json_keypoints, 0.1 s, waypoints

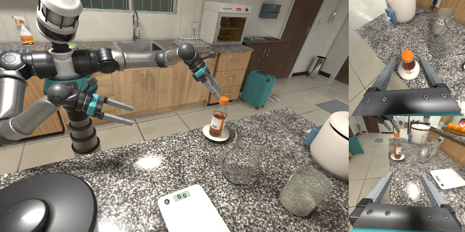R 400 196 204, 23 89 -39, 97 -25 0, 80. L 394 595 234, 50 54 -68, 74 -67 1, 66. Camera 965 82 599, -73 39 -57, 42 90 8
{"right": {"points": [372.7, 89.0, 250.6, 352.1, 208.5, 203.9, 448.6, 183.4, 203.4]}, "left": {"points": [334.3, 529.5, 314.6, 425.8, 565.9, 233.8, 362.5, 623.6, 233.3]}}

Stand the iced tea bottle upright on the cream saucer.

{"right": {"points": [371.7, 88.8, 250.4, 352.1, 208.5, 203.6, 448.5, 182.8, 203.8]}, "left": {"points": [324.2, 517.8, 334.0, 415.5, 553.9, 252.8, 352.1, 611.6, 252.4]}}
